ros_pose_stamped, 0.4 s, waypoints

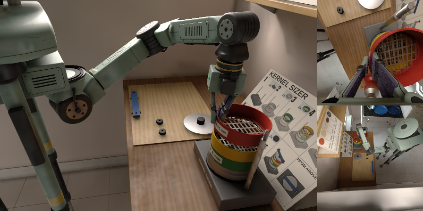R 570 -320 239, -3 1 -100, 82 -58 -3, 6. Base. Camera 176 -667 593, 42 73 -54, 87 -50 1
pose: {position: {x: 0.5696, y: -0.3197, z: 0.2386}, orientation: {x: -0.888, y: -0.460, z: 0.008, w: 0.013}}
gripper: {position: 0.0062}
base: {forward: 0.0000, left: 0.0000, turn_left: 0.000}

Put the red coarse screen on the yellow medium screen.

pose: {position: {x: 0.5697, y: -0.3195, z: 0.2343}, orientation: {x: -0.888, y: -0.460, z: 0.004, w: 0.013}}
gripper: {position: 0.0004}
base: {forward: -0.0001, left: 0.0001, turn_left: 0.000}
